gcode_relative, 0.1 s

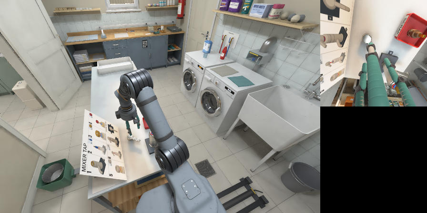R 570 132 998, -1 -1 -100, 87 -50 0, 66. Base. Camera 17 140 1697, 68 -26 -69, -35 -94 0

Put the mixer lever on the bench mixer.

G91 G1 X5.8 Y7.6 Z-18.1 A-0.1 B0.1 C3.6 S66.4
